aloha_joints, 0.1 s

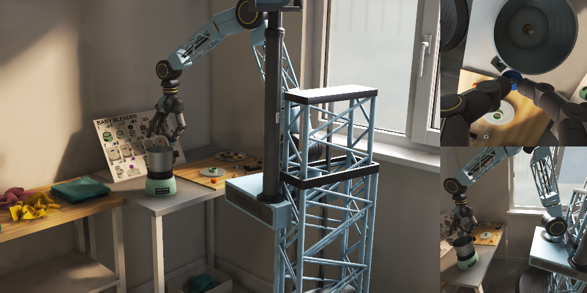R joints -18 17 6 107 -3 56 -3, 604 229 242, -1 -1 -100, 88 47 -1, 5, tips 0 -15 175, 30 101 173, 0 14 177, -30 100 174. Torso joints 441. Base. Camera -1301 1128 776, 83 -49 -27, -51 -86 0
[-0.313, 0.301, 0.107, 1.875, -0.046, 0.978, -0.048, 0.03, 0.000, -0.015, 0.175, 0.030, 0.101, 0.173, 0.000, 0.014, 0.177, -0.030, 0.100, 0.174, 0.441, 0.000, 0.000, 0.000]

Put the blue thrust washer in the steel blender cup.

[-0.368, 0.344, 0.131, 1.826, -0.055, 0.978, 0.008, 0.00, 0.000, -0.011, 0.174, 0.030, 0.101, 0.173, 0.000, 0.009, 0.175, -0.030, 0.100, 0.174, 0.441, 0.000, 0.000, 0.000]
